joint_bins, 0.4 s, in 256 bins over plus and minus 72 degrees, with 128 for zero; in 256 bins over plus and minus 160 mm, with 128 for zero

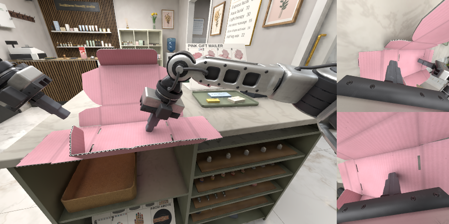R joints 106 33 -89 99 -78 71 -115, 471 -29 897, 22 39 -89, 9 -92 -38, 0. L joints 97 52 -71 83 -65 88 -150, 505 210 953, 14 -56 -82, -15 -83 54, 0. Torso joints 217. Base. Head -12 27. Camera 129 -18 1121, 87 -18 -45, -20 -98 0

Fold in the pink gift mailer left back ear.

128 128 128 128 128 128 128 1 132 105 125 79 128 135 104 1 128 128 128 128 128 128
